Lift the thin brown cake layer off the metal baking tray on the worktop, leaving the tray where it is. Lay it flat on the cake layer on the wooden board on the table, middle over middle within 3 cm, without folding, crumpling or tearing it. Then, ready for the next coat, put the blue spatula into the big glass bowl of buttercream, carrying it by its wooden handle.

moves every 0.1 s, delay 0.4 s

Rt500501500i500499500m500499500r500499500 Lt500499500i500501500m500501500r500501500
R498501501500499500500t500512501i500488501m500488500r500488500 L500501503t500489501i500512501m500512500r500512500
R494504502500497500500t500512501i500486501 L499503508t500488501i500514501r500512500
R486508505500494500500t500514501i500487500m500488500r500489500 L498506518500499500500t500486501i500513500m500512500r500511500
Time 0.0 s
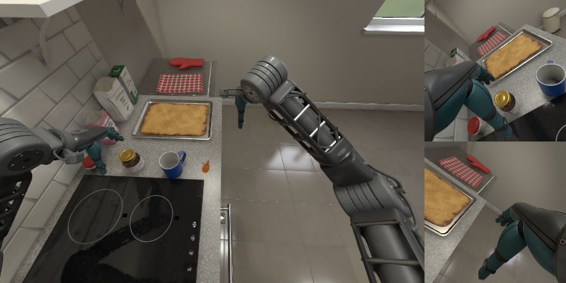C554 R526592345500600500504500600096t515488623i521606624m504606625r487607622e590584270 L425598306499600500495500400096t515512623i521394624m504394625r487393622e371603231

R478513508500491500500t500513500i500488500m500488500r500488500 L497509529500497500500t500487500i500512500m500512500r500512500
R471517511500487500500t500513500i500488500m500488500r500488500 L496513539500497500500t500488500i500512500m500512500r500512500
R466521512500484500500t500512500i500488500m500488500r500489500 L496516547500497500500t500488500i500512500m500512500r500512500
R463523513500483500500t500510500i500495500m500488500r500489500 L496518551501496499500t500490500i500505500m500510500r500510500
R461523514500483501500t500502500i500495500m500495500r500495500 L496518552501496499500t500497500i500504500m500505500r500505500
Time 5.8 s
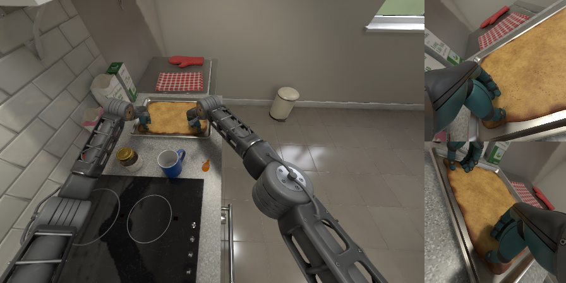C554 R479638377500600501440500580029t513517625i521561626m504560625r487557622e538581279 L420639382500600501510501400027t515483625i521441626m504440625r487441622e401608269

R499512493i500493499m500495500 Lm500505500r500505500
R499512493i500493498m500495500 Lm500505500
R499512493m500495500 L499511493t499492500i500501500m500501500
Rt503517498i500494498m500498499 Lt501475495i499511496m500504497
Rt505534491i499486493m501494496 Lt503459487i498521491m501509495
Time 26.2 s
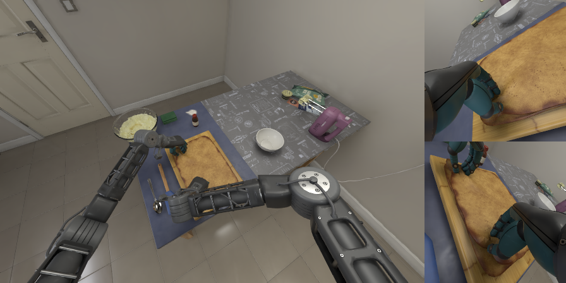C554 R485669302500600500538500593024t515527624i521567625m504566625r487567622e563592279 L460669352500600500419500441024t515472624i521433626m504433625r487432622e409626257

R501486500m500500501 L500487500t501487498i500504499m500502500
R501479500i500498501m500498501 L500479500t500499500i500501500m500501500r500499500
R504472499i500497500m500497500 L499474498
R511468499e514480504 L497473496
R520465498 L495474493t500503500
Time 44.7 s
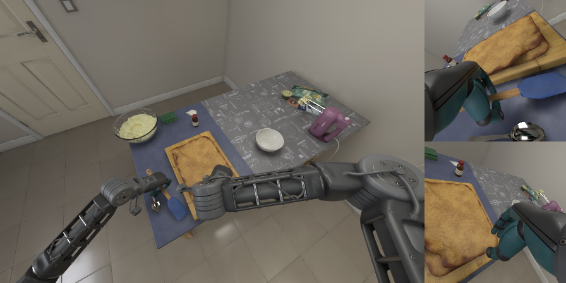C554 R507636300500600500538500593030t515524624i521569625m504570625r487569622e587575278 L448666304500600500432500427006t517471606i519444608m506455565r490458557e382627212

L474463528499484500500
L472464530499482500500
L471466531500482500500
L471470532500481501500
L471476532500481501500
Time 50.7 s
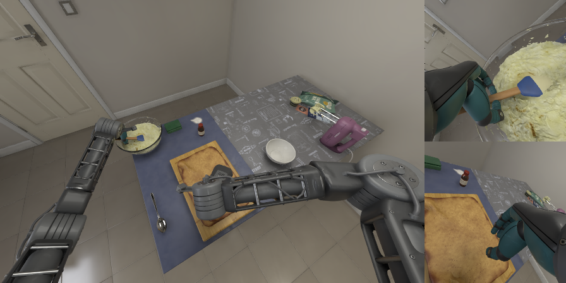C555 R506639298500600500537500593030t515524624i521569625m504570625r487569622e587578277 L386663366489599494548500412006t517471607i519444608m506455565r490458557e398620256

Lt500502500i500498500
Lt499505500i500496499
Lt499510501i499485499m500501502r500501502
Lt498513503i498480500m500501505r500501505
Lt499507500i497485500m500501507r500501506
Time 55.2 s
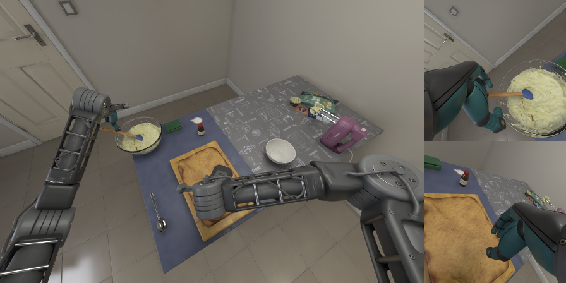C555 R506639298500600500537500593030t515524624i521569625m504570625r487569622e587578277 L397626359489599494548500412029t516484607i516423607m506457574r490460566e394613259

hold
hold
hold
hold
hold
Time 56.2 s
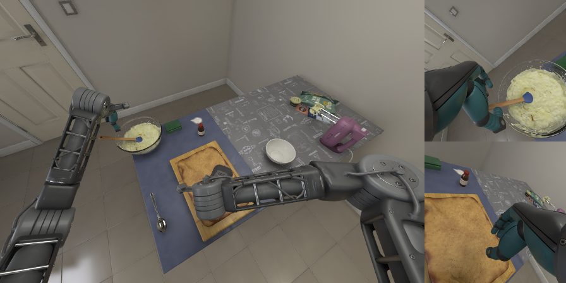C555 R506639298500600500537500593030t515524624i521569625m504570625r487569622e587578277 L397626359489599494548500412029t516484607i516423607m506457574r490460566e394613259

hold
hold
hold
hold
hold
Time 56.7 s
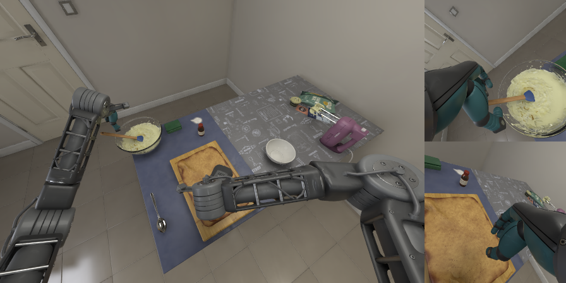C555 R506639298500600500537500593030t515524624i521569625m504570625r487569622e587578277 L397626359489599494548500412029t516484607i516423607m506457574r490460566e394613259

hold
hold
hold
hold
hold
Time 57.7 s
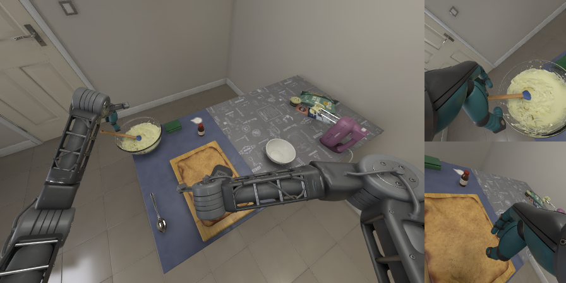C555 R506639298500600500537500593030t515524624i521569625m504570625r487569622e587578277 L397626359489599494548500412029t516484607i516423607m506457574r490460566e394613259

hold
hold
hold
hold
hold
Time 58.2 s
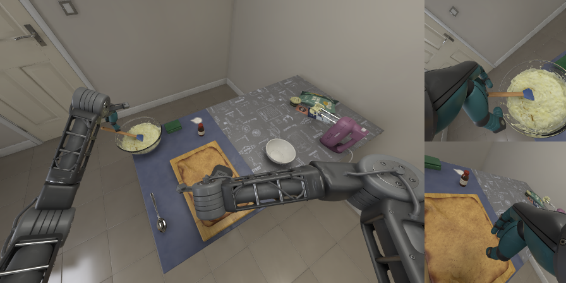C555 R506639298500600500537500593030t515524624i521569625m504570625r487569622e587578277 L397626359489599494548500412029t516484607i516423607m506457574r490460566e394613259

hold
hold
hold
hold
hold
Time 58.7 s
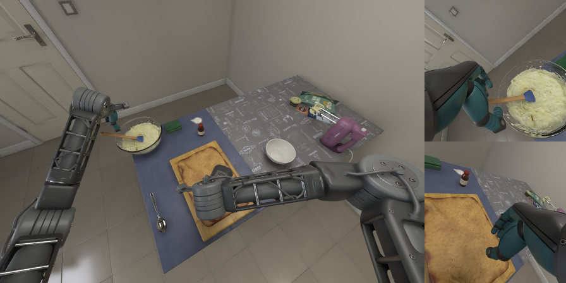C555 R506639298500600500537500593030t515524624i521569625m504570625r487569622e587578277 L397626359489599494548500412029t516484607i516423607m506457574r490460566e394613259

hold
hold
hold
hold
hold
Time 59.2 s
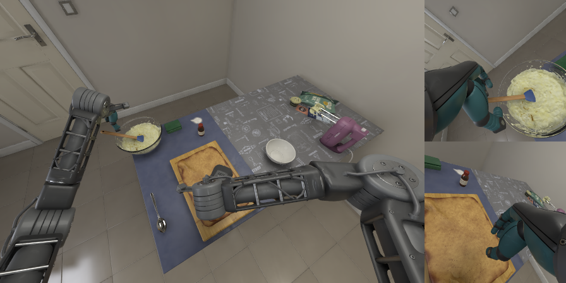C555 R506639298500600500537500593030t515524624i521569625m504570625r487569622e587578277 L397626359489599494548500412029t516484607i516423607m506457574r490460566e394613259

hold
hold
hold
hold
hold
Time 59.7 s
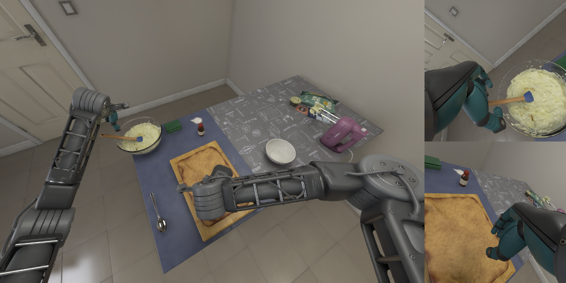C555 R506639298500600500537500593030t515524624i521569625m504570625r487569622e587578277 L397626359489599494548500412029t516484607i516423607m506457574r490460566e394613259

hold
hold
hold
hold
hold
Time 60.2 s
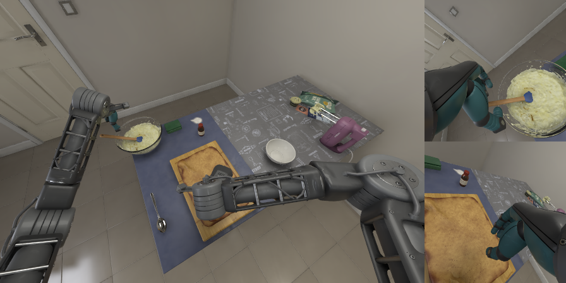C555 R506639298500600500537500593030t515524624i521569625m504570625r487569622e587578277 L397626359489599494548500412029t516484607i516423607m506457574r490460566e394613259

hold
hold
hold
hold
hold
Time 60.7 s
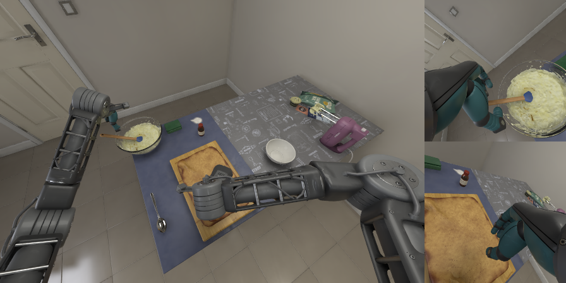C555 R506639298500600500537500593030t515524624i521569625m504570625r487569622e587578277 L397626359489599494548500412029t516484607i516423607m506457574r490460566e394613259

hold
hold
hold
hold
hold
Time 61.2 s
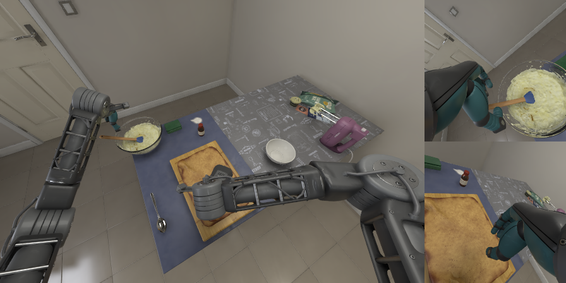C555 R506639298500600500537500593030t515524624i521569625m504570625r487569622e587578277 L397626359489599494548500412029t516484607i516423607m506457574r490460566e394613259

hold
hold
hold
hold
hold
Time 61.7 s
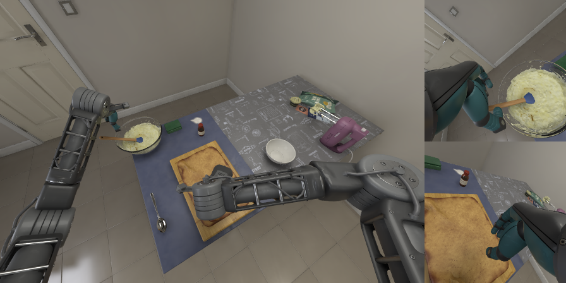C555 R506639298500600500537500593030t515524624i521569625m504570625r487569622e587578277 L397626359489599494548500412029t516484607i516423607m506457574r490460566e394613259

hold
hold
hold
hold
hold
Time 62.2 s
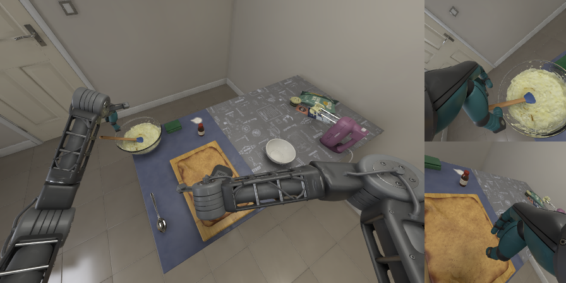C555 R506639298500600500537500593030t515524624i521569625m504570625r487569622e587578277 L397626359489599494548500412029t516484607i516423607m506457574r490460566e394613259

hold
hold
hold
hold
hold
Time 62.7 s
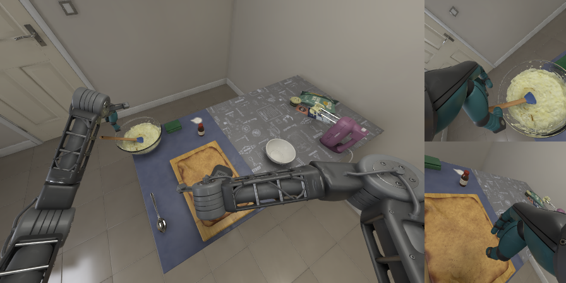C555 R506639298500600500537500593030t515524624i521569625m504570625r487569622e587578277 L397626359489599494548500412029t516484607i516423607m506457574r490460566e394613259

hold
hold
hold
hold
hold
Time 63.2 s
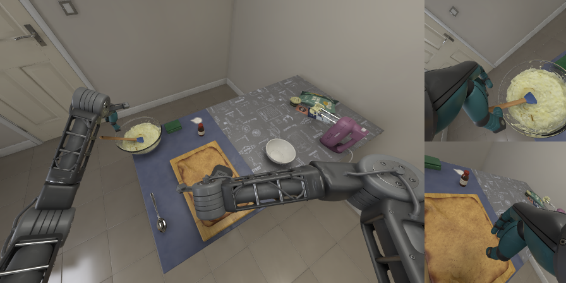C555 R506639298500600500537500593030t515524624i521569625m504570625r487569622e587578277 L397626359489599494548500412029t516484607i516423607m506457574r490460566e394613259

hold
hold
hold
hold
hold
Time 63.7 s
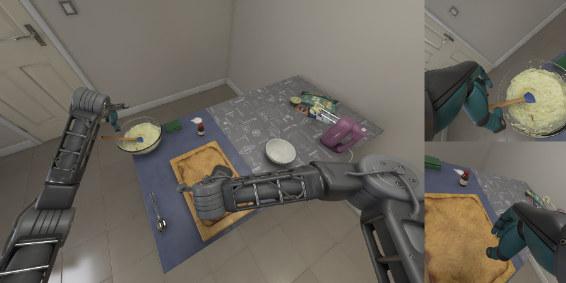C555 R506639298500600500537500593030t515524624i521569625m504570625r487569622e587578277 L397626359489599494548500412029t516484607i516423607m506457574r490460566e394613259

hold
hold
hold
hold
hold
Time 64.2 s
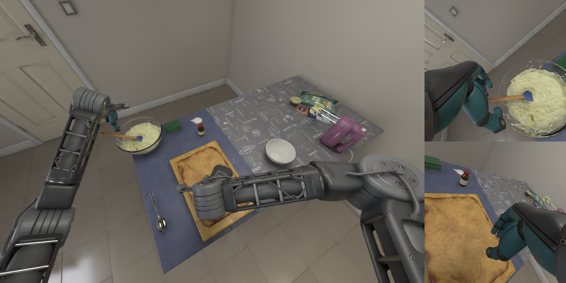C555 R506639298500600500537500593030t515524624i521569625m504570625r487569622e587578277 L397626359489599494548500412029t516484607i516423607m506457574r490460566e394613259

hold
hold
hold
hold
hold
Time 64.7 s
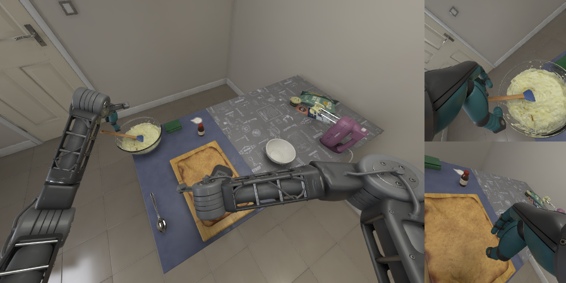C555 R506639298500600500537500593030t515524624i521569625m504570625r487569622e587578277 L397626359489599494548500412029t516484607i516423607m506457574r490460566e394613259

hold
hold
hold
hold
hold
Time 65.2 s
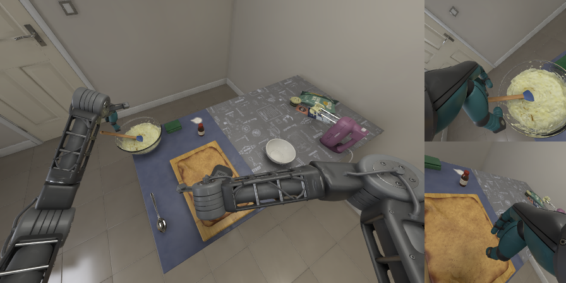C555 R506639298500600500537500593030t515524624i521569625m504570625r487569622e587578277 L397626359489599494548500412029t516484607i516423607m506457574r490460566e394613259

hold
hold
hold
hold
hold
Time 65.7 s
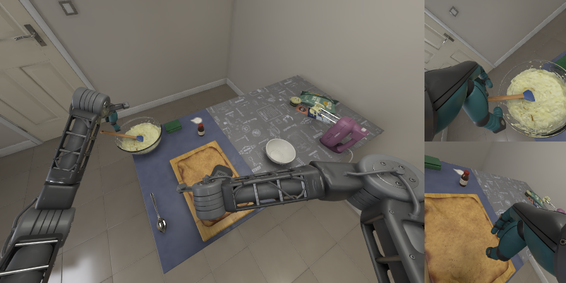C555 R506639298500600500537500593030t515524624i521569625m504570625r487569622e587578277 L397626359489599494548500412029t516484607i516423607m506457574r490460566e394613259

hold
hold
hold
hold
hold
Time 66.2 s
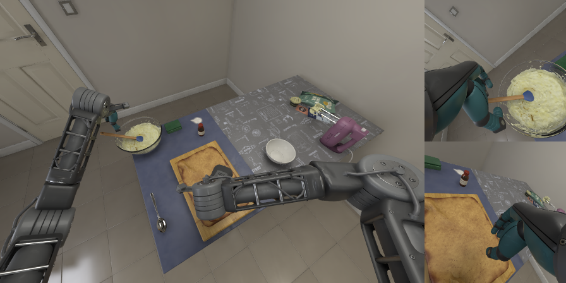C555 R506639298500600500537500593030t515524624i521569625m504570625r487569622e587578277 L397626359489599494548500412029t516484607i516423607m506457574r490460566e394613259

hold
hold
hold
hold
hold
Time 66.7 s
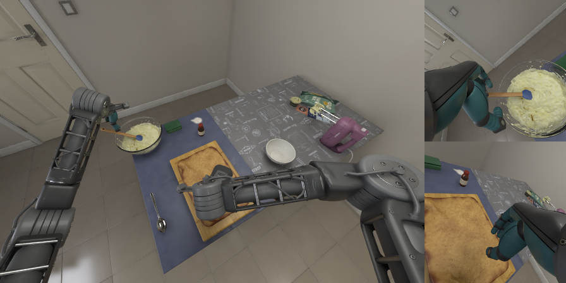C555 R506639298500600500537500593030t515524624i521569625m504570625r487569622e587578277 L397626359489599494548500412029t516484607i516423607m506457574r490460566e394613259

hold
hold
hold
hold
hold
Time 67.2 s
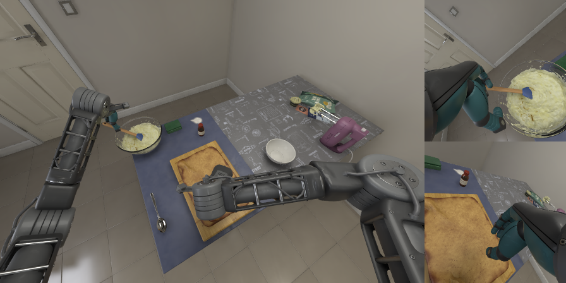C555 R506639298500600500537500593030t515524624i521569625m504570625r487569622e587578277 L397626359489599494548500412029t516484607i516423607m506457574r490460566e394613259

hold
hold
hold
hold
hold
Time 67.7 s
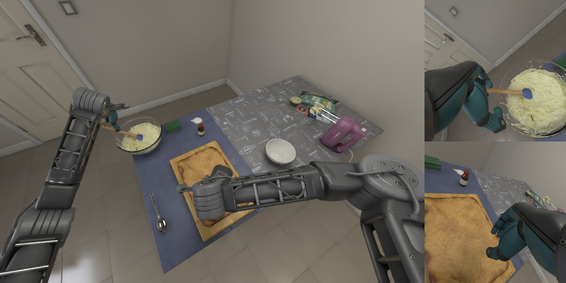C555 R506639298500600500537500593030t515524624i521569625m504570625r487569622e587578277 L397626359489599494548500412029t516484607i516423607m506457574r490460566e394613259

hold
hold
hold
hold
hold
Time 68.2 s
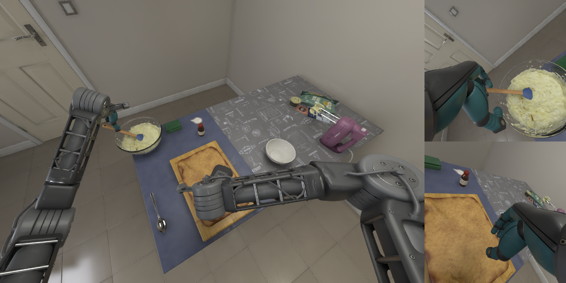C555 R506639298500600500537500593030t515524624i521569625m504570625r487569622e587578277 L397626359489599494548500412029t516484607i516423607m506457574r490460566e394613259

hold
hold
hold
hold
hold
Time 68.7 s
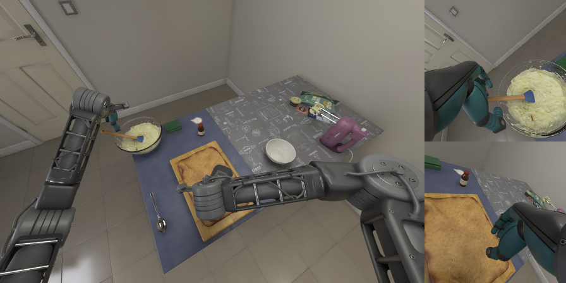C555 R506639298500600500537500593030t515524624i521569625m504570625r487569622e587578277 L397626359489599494548500412029t516484607i516423607m506457574r490460566e394613259

hold
hold
hold
hold
hold
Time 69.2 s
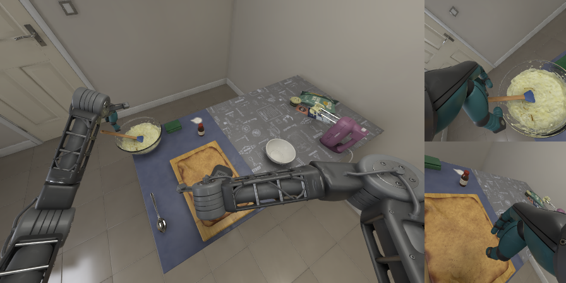C555 R506639298500600500537500593030t515524624i521569625m504570625r487569622e587578277 L397626359489599494548500412029t516484607i516423607m506457574r490460566e394613259

hold
hold
hold
hold
hold
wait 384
done
